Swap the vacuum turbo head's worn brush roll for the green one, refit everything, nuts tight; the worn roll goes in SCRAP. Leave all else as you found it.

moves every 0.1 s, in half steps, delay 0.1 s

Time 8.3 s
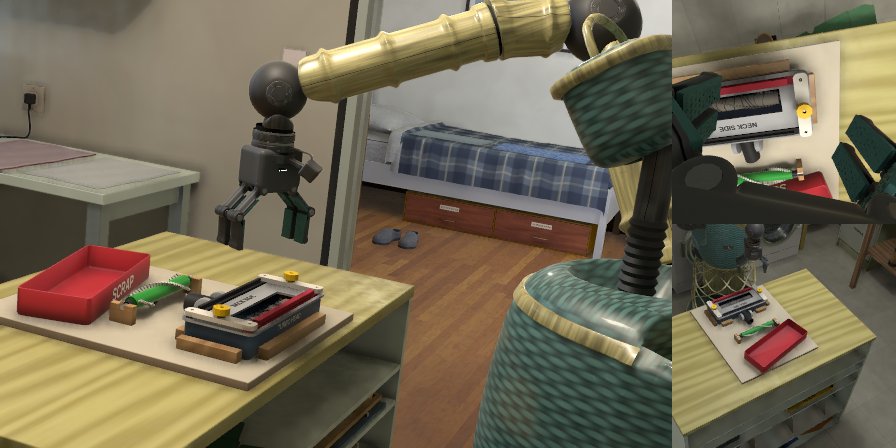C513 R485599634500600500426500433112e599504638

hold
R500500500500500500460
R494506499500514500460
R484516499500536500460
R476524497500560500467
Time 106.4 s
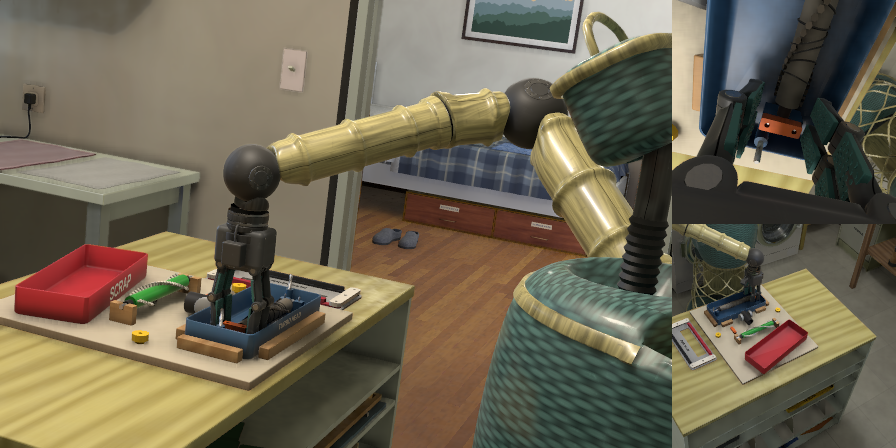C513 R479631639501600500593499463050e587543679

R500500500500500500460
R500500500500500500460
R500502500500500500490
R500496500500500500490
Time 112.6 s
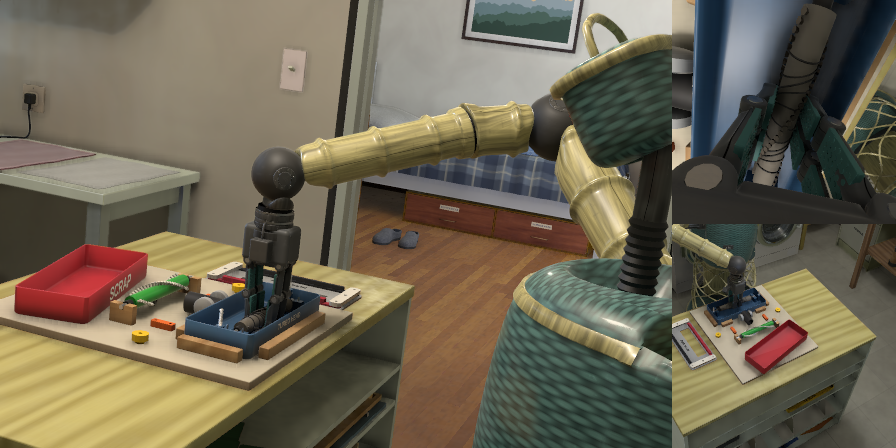C513 R488634661500600500593500462025e601548687

R496452499e504486493
R472444508500496500500e484492490
R443442519500492500500e459496483
R422462522500488498500e437506480
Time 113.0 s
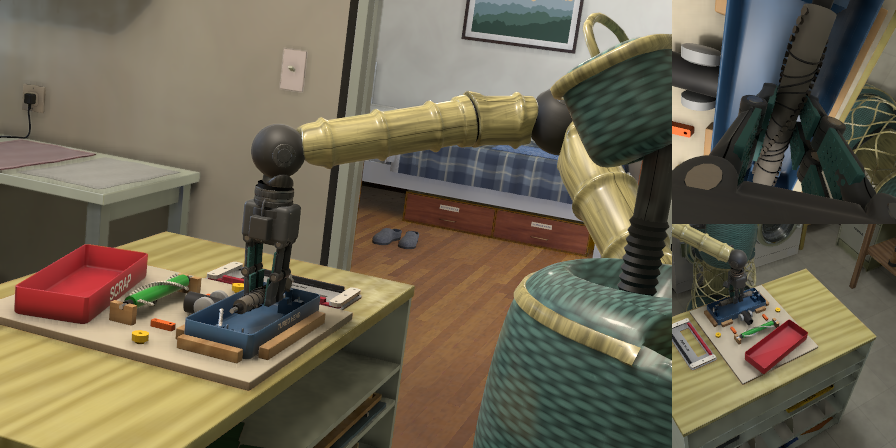C513 R487625662500600500593500463025e600545685

R411482526500486500500e422518481
R406494529500486502500e418526481
R404500529502486502500e415530476
R404502527502486500500e414534474
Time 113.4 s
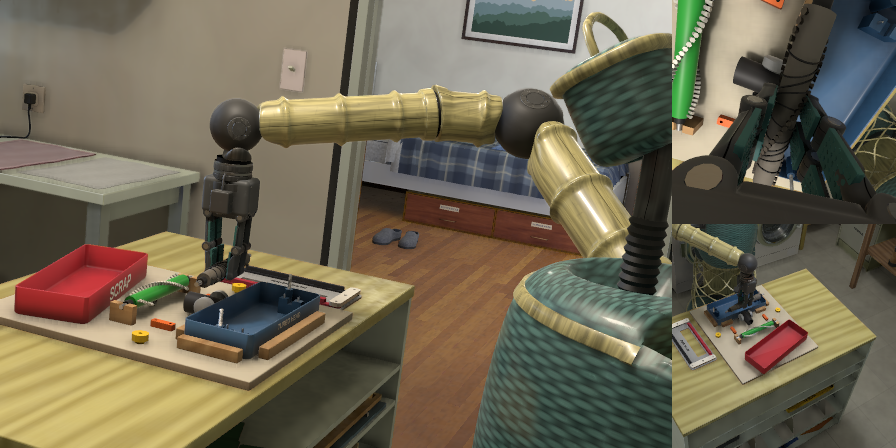C513 R469618667501600499596499471025e584549681

R404502527502486502500e412536469
R415502527502488502500e423534469
R432502522502490502500
R461500510
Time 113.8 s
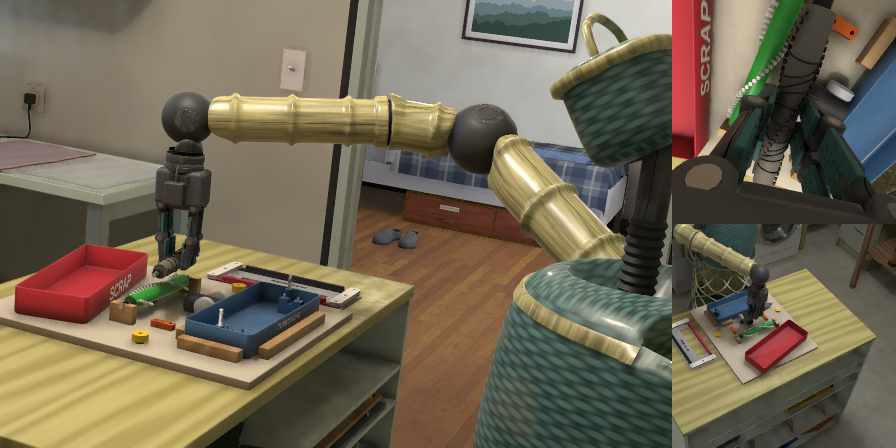C513 R447618675501600499598499482025e566557675

R487500503
R500500500
hold
hold
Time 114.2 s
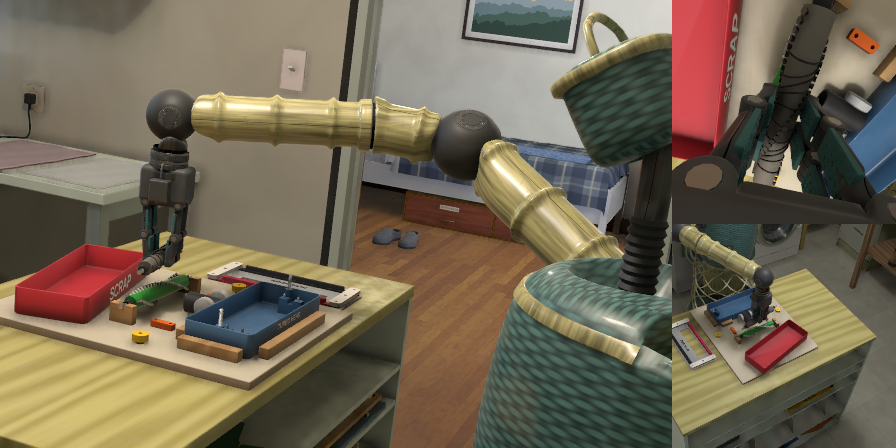C513 R442618676500600500599500484025e561558673

hold
R475500503502498502500
R443500508501498504500
R416504511501500504500
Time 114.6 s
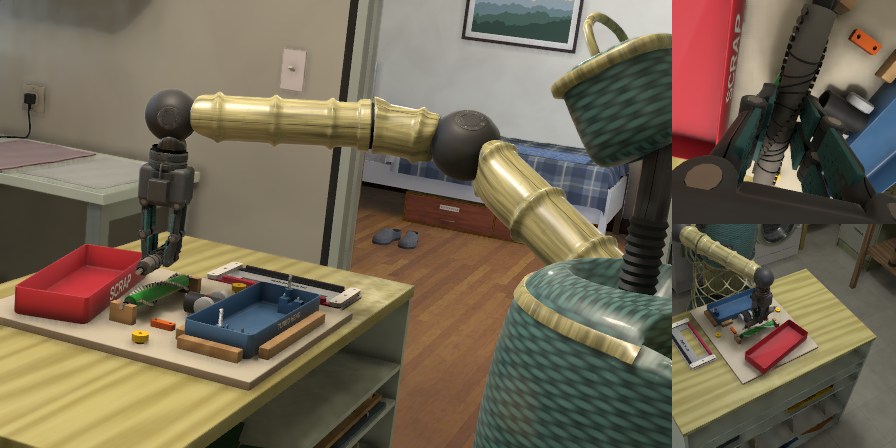C513 R440617677499600500599501485025e559559672

R403506512503500507500
R401512514504498509500
R405522513504498509500
R433548508503500507500e438568454
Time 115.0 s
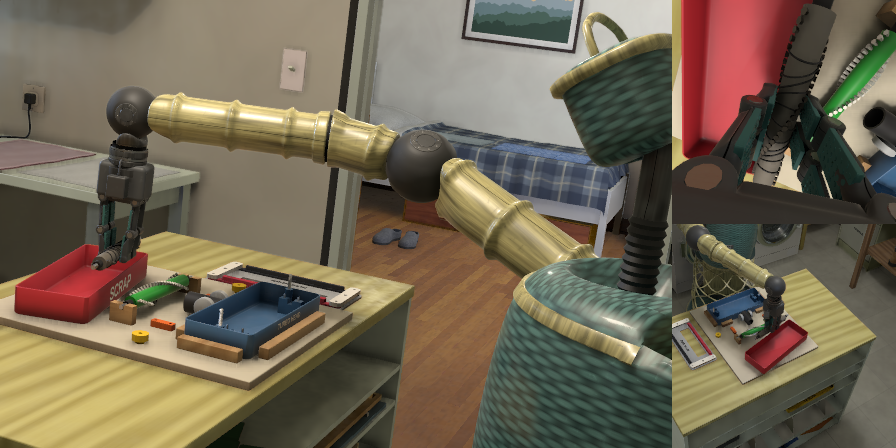C513 R423619679496600500599504486025e540569659

R462570504503500507500
R486566507
R499550504
R500534500
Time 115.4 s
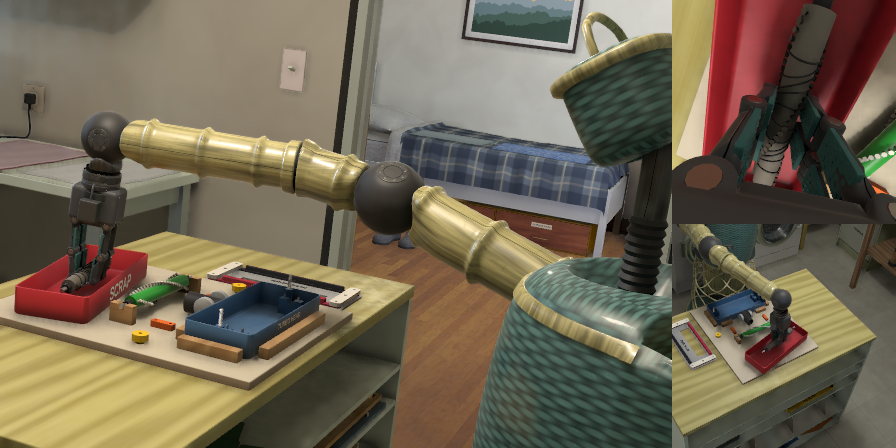C513 R410631682492600501599508486025e532581654

R500522500
R502510500
hold
R500502498
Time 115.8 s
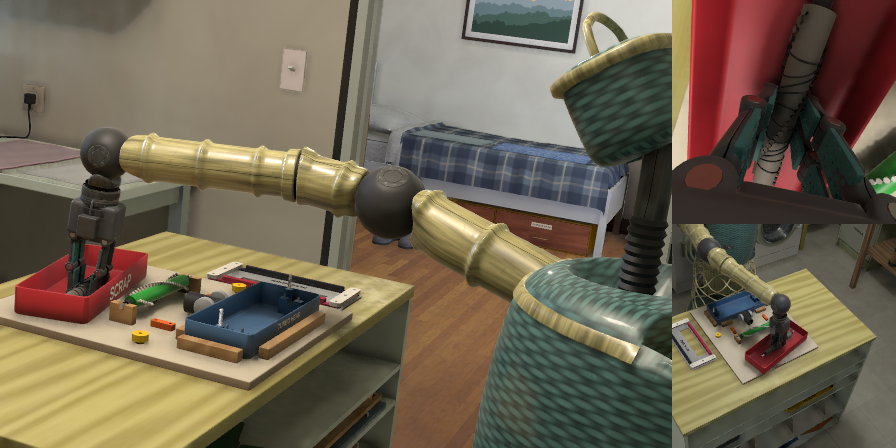C513 R410637681491600501599509486025e532582655

hold
R498502498500500500510
R500502500500500500509
hold
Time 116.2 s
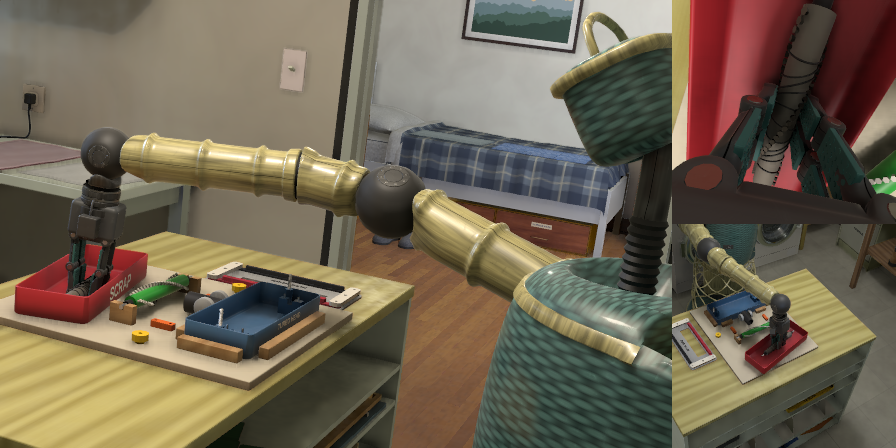C513 R410637681491600501599509486028e532582655

hold
R500500500
R500488500
R500472500
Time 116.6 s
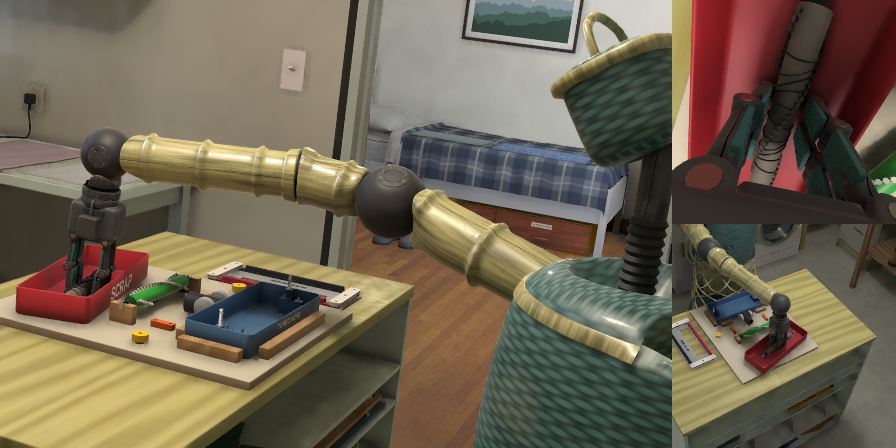C513 R410637681491600501599509486034e532582655

R500452498500504498500
R502438498498506498500
R522434503498510498500
R547440508499514496500e540454531
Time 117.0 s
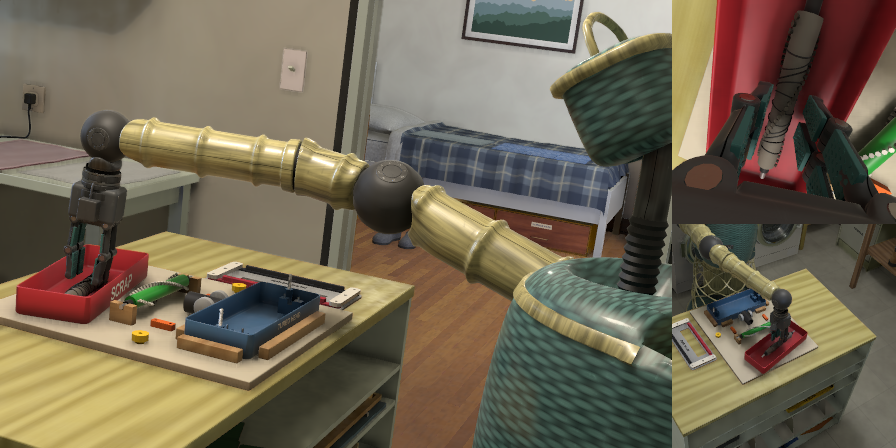C513 R410628681492600501598508484034e531579652

R571456513499516494500e566448555
R583476515497516493500e582448566
R589488515497514493500e586452567
R591494515497514493500
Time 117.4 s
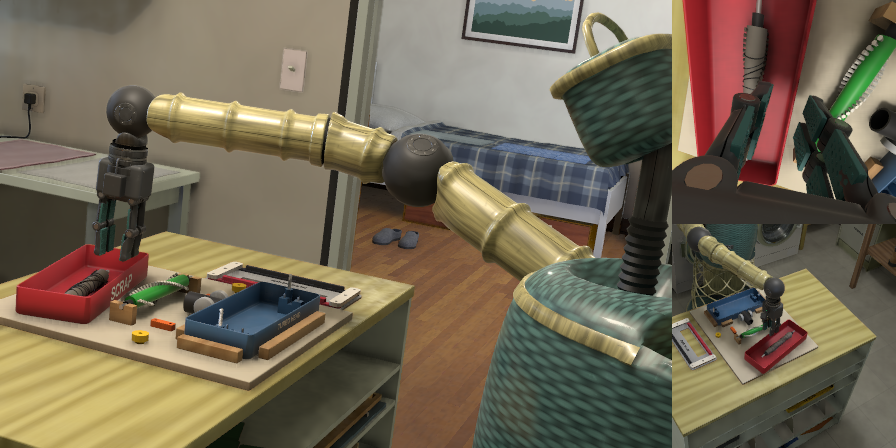C513 R424618683496600501596504473034e544568662

R583498513497514493500
R569500511497512495500
R542502507
hold
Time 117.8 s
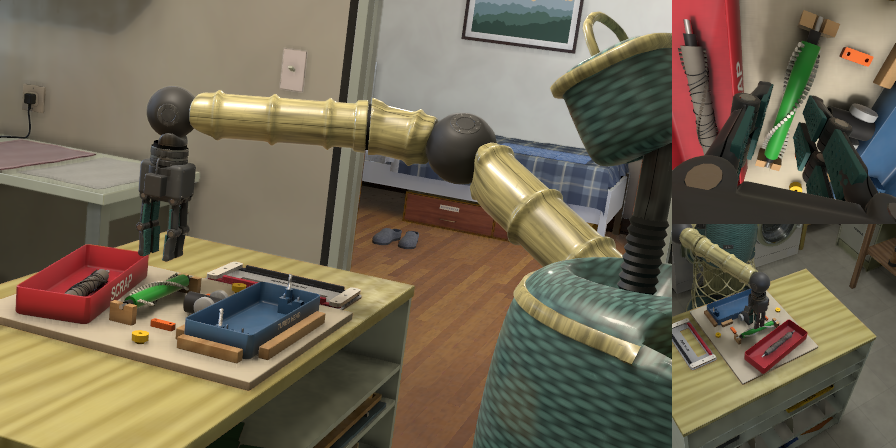C513 R442617686499600500593501463034e561559673

R500502500500500498500
hold
hold
hold
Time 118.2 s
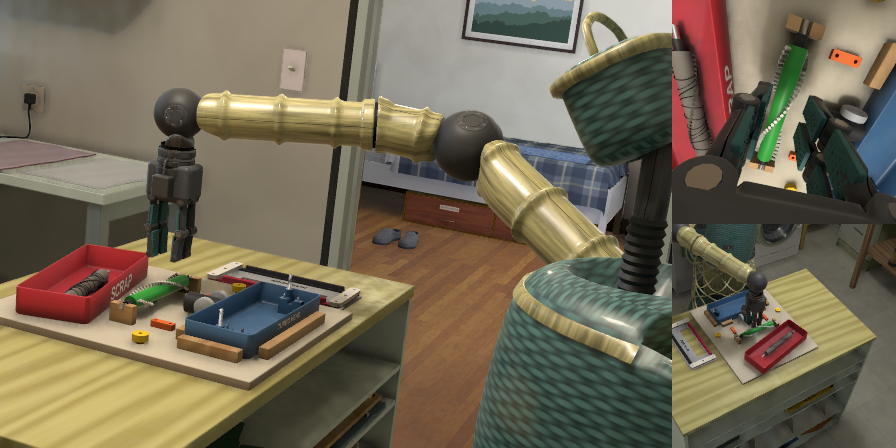C513 R443618686500600500593500463034e562559674

hold
R500500500
hold
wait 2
R494512489500500500522
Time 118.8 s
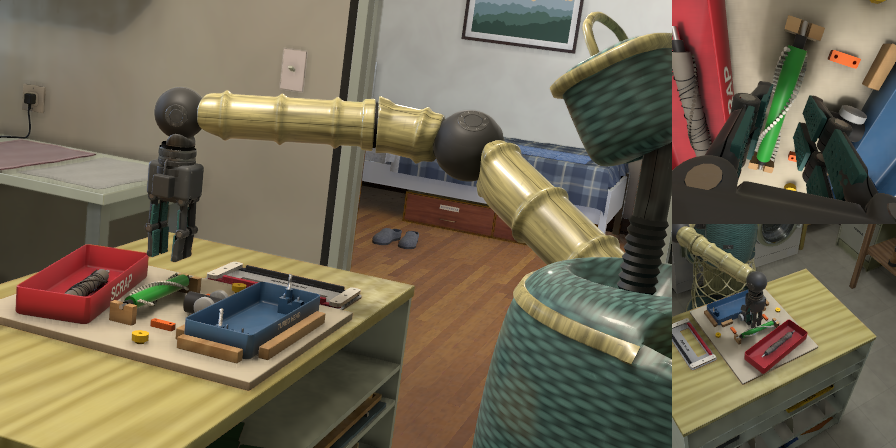C513 R444618687500600500593500463034e562559674

R490528478
R488548471e489520502
R487560473e489528506
R492558482
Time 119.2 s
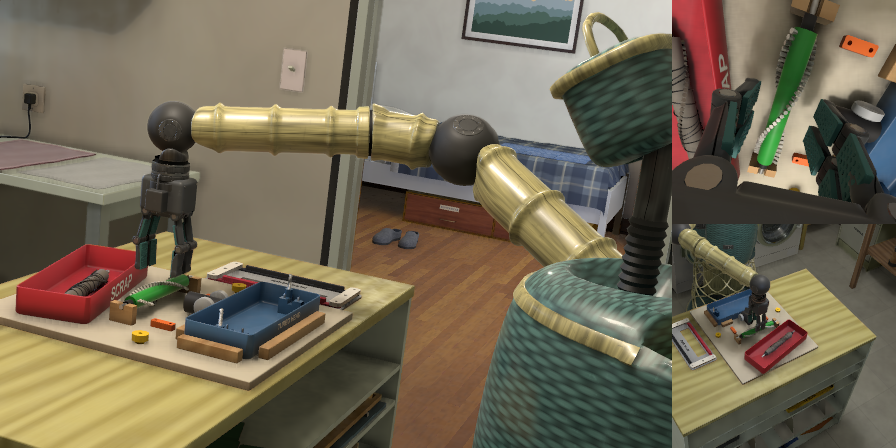C513 R441625682500600500593500463056e561561674

R497544493
R500532498
R500522500
R500510500
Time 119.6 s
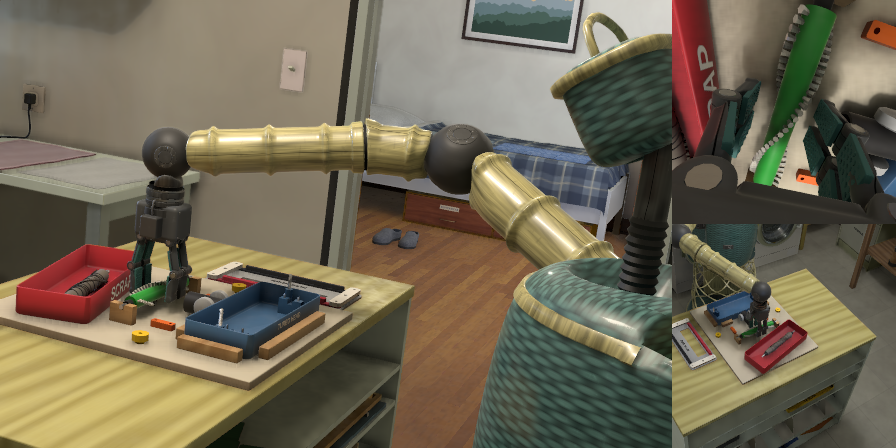C513 R441635681500600500593500463056e559565675

hold
hold
hold
R500500498500500500460
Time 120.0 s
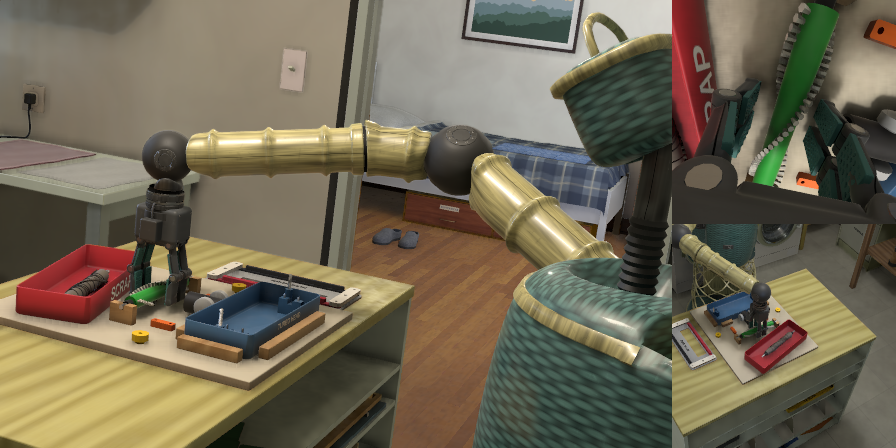C513 R441635681500600500593500463056e559565675

R500500498500500500460
R500498500500500500460
R500498500500500500462
hold
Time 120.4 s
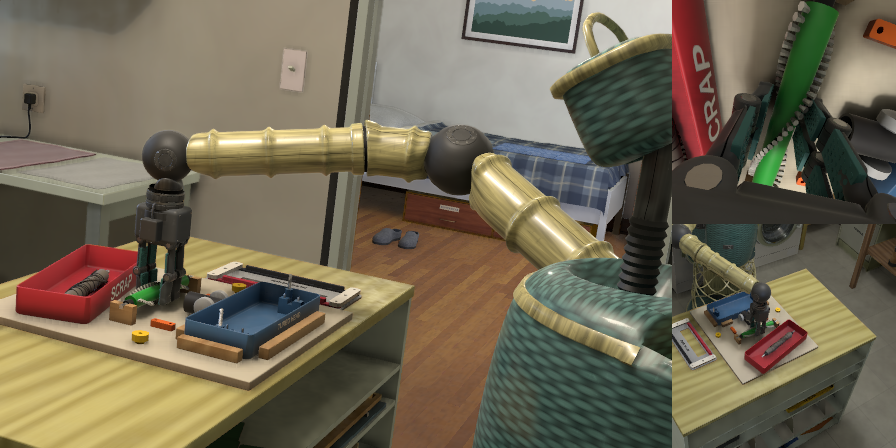C513 R441635680500600500593500463032e559565675

R500490500
R500476500
R500462498
R507454495
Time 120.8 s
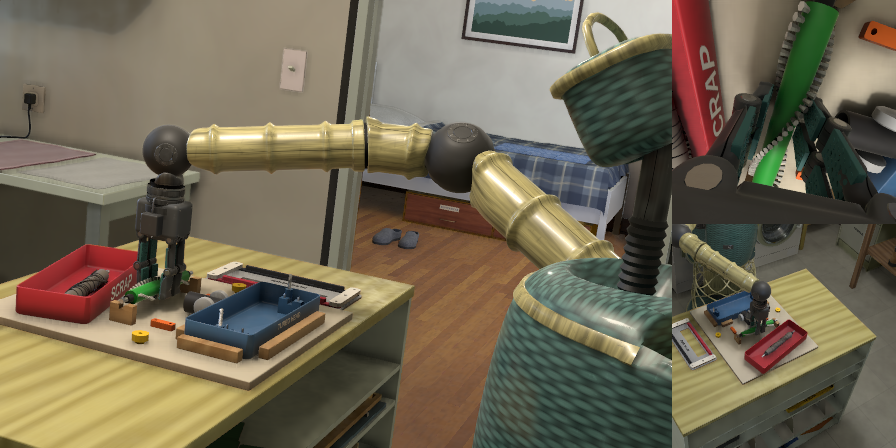C513 R441633681500600500593500463032e560564675

R532450486e533472509
R558448477
R578460471
R585476467
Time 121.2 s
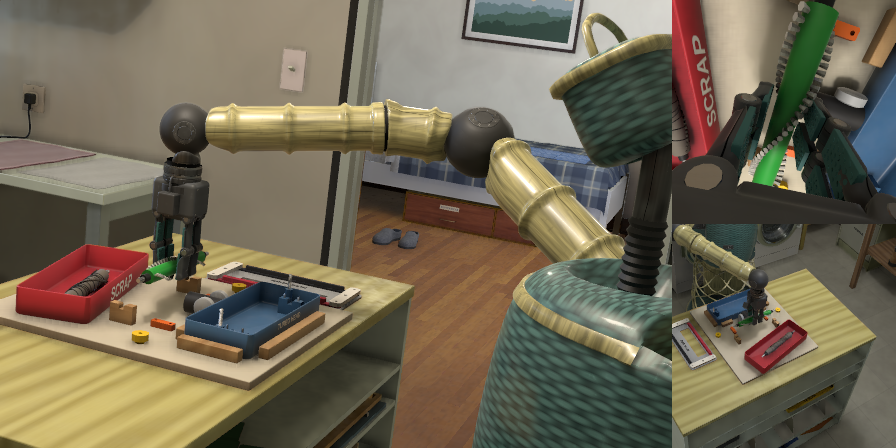C513 R450621677499600501593501463032e567557676

R587492465e580470529
R589498466e578478529
R589500466e577478524
R587502465497500497500e574480520
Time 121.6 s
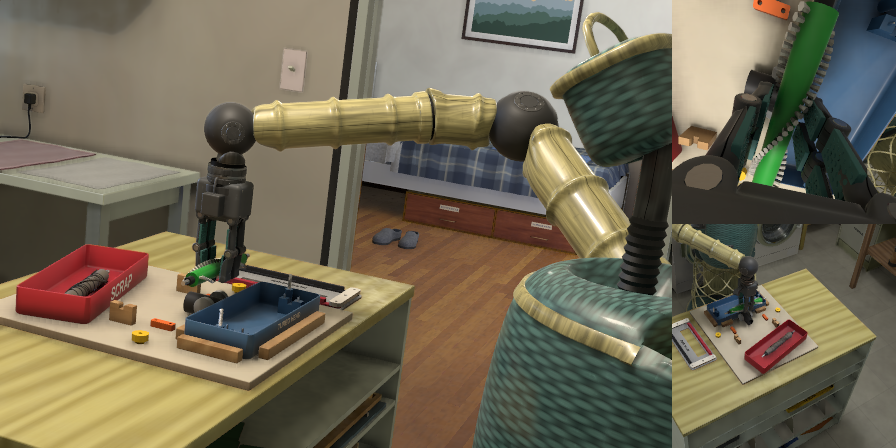C513 R468620669499600501593501463032e584549681

R585508467e570484517
R576516471e560492515
R551524480e538500512
R527528489e516506510
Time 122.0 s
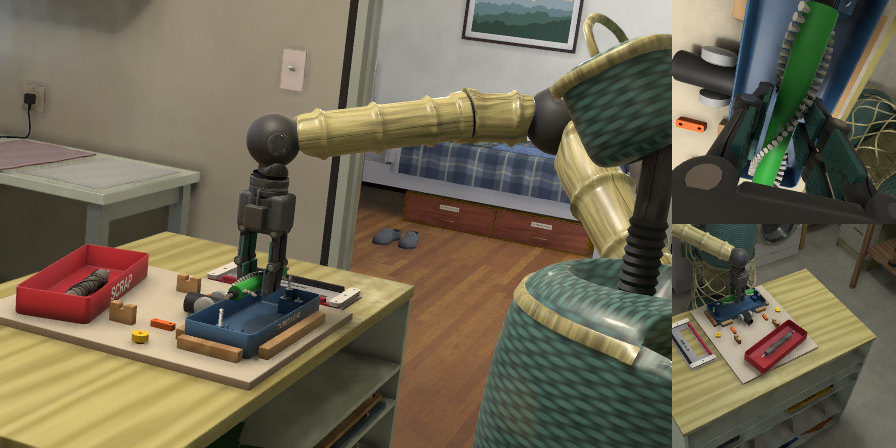C513 R485622662499600500593500463032e600545685

R509520496e505504505
Re500502502
hold
hold
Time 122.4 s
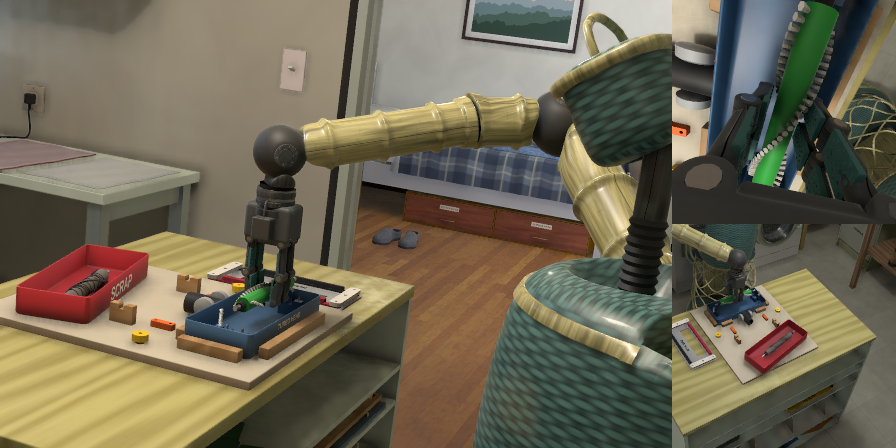C513 R488625661500600499593500463032e602546686

R498518500498502502500
R498536498493502503500
R500536498493500503500
R500524500495500503500
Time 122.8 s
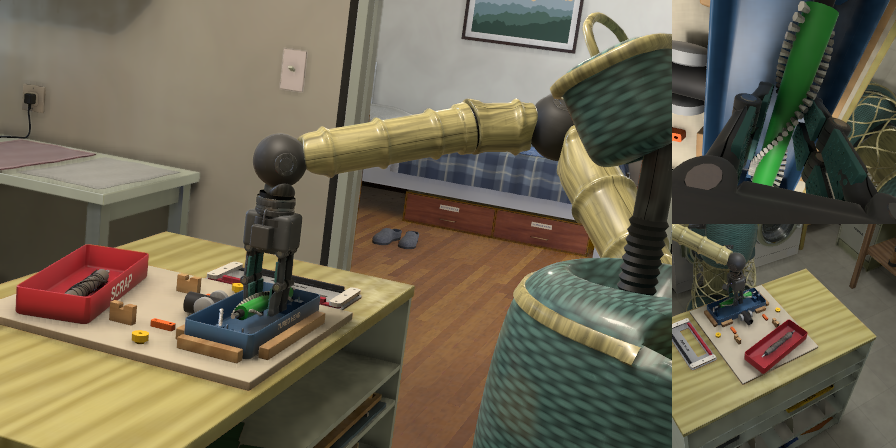C513 R487630661499600496593499462032e602548688

R500514500
R502512500e502514509
R501510504e503510507
R503506507
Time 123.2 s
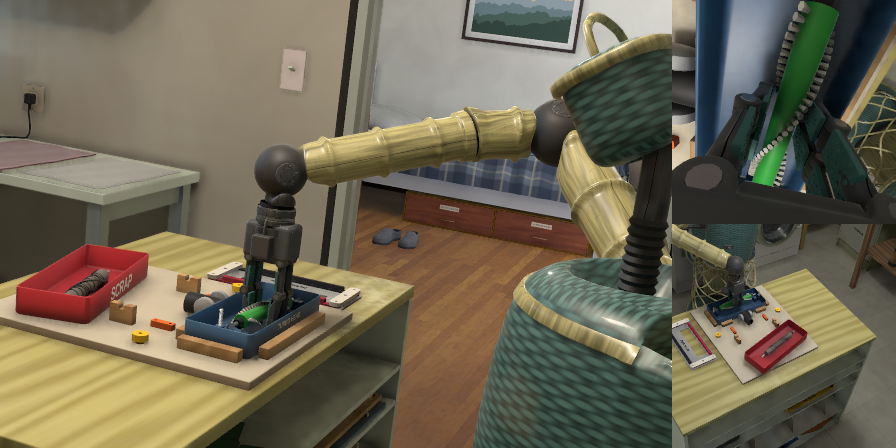C513 R488634661498600495593500462032e603551689

R502504502504500499500
R502506502507500497500
R500508500507500497500
R498508498505500497500
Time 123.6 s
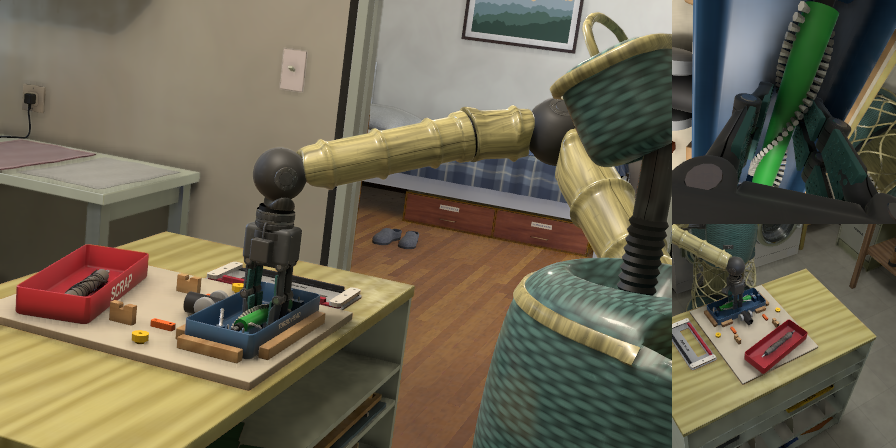C513 R488635662499600498593500462032e602551689

hold
hold
R500502500
hold
R500502500500502500517
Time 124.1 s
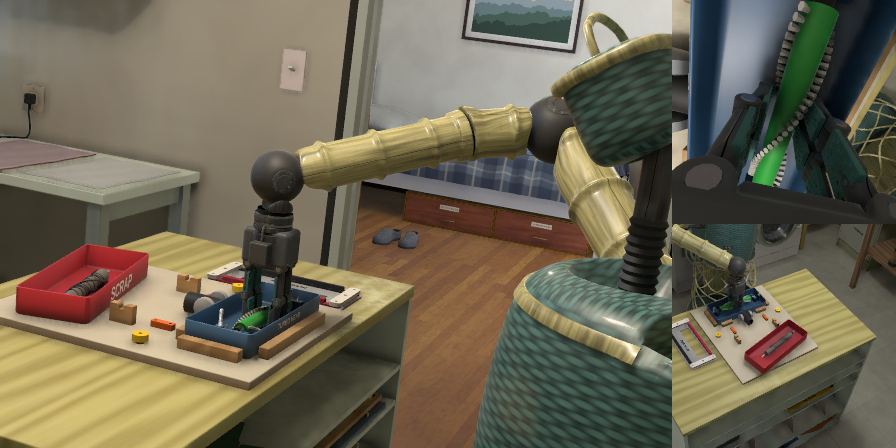C513 R488635662500600500593500463032e600550688

hold
hold
hold
R498496498
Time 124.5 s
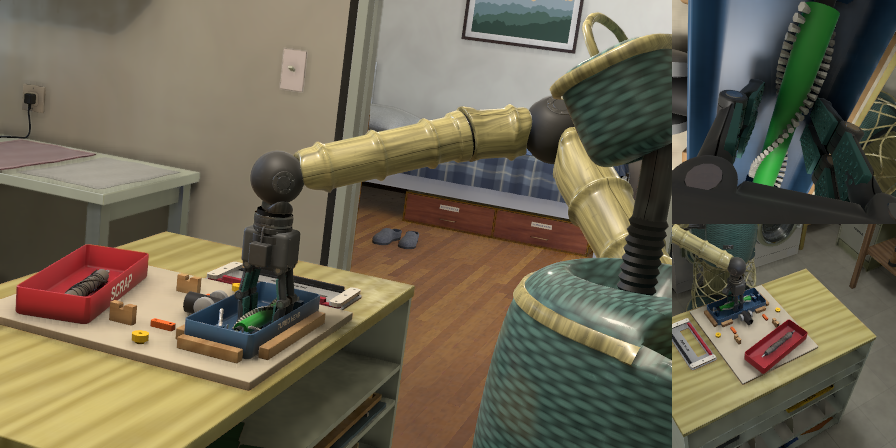C513 R488636662500600500592500462049e600550688

R498484498
R498470500
R490452498e502488492
R477444495500498500500
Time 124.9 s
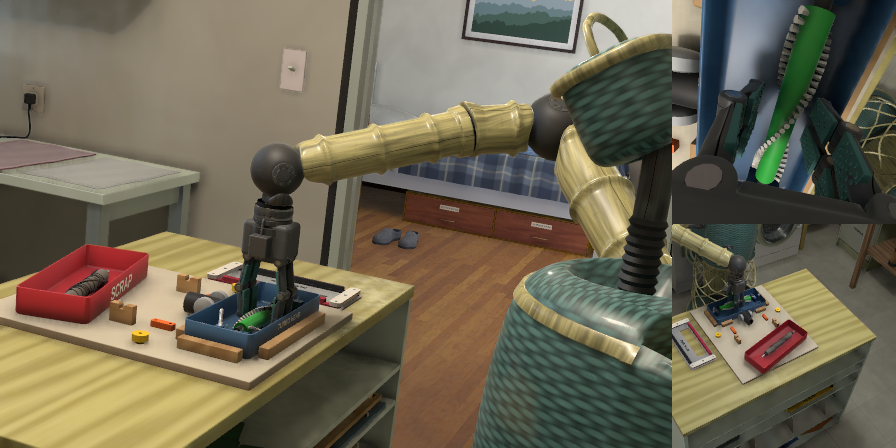C513 R487631662500600500592500462049e601548687

R447458491
R421474487500498500500
R405492484e416512472
R403500486e412520471
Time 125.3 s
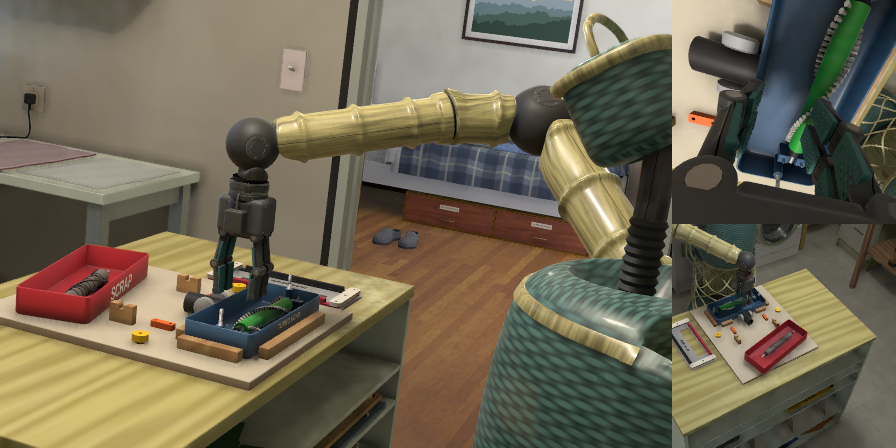C513 R474623660500600500593500463049e592546683

R405506486e411522467
R409508487502498502500e417522466
R425508488
R447506491
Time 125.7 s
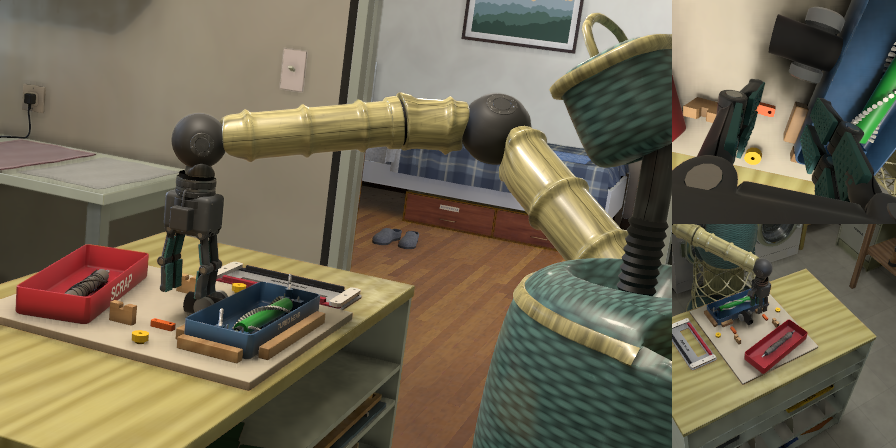C513 R454624657501600500593499464049e573551676

R472502496
hold
hold
hold
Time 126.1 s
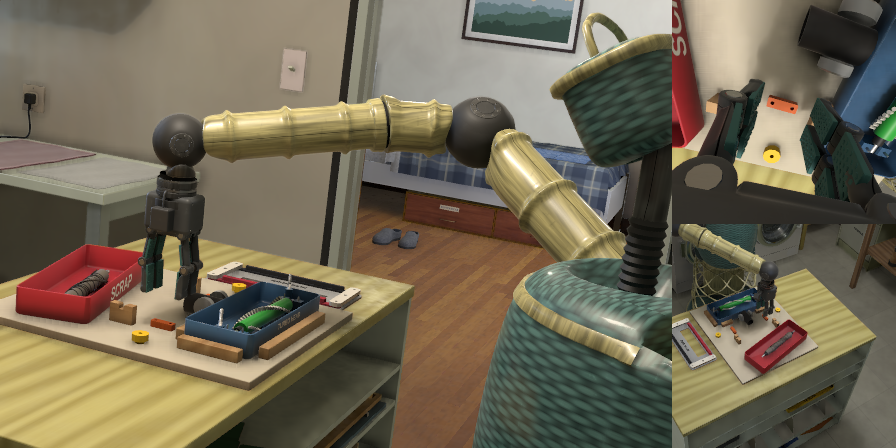C513 R448625656500600500593500464049e566553672

R500522498
R500542500
R502552500e494522511
R502548500e495524513
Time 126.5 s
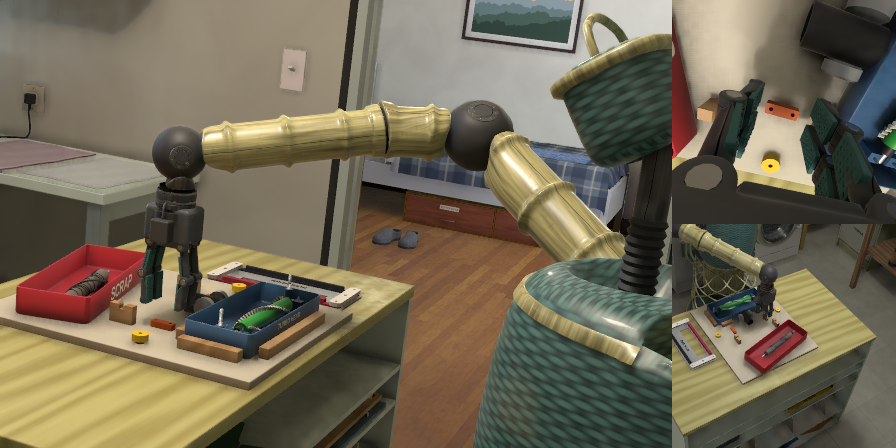C513 R448631656500600500593500464049e565554673

R502538500500502500500
R500528500
R500514500
hold
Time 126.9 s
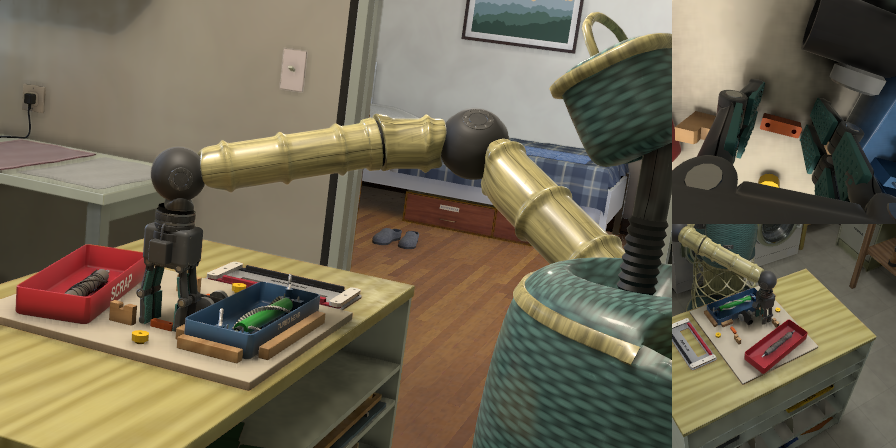C513 R449638657500600500593500463049e565558675

hold
R500498498500500500460
R500498498500500500460
R500500500500500500460
R500500500500500500460
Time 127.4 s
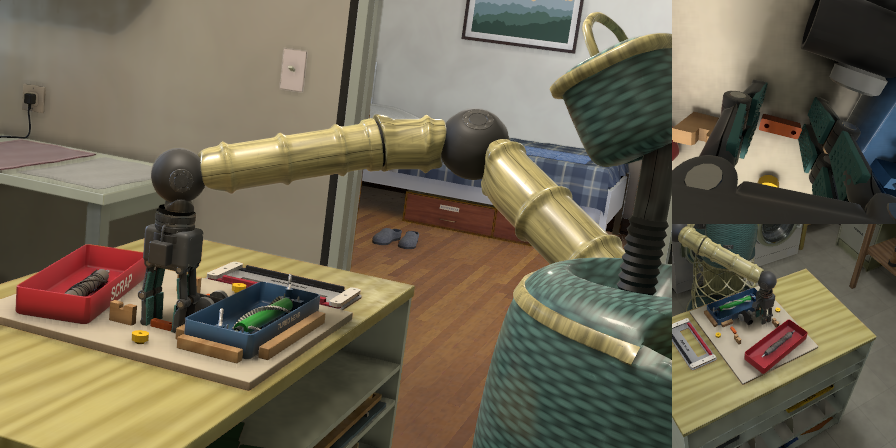C513 R449638657500600500593500463039e565558675

R500498500
R500484500
R500468500
R500448498
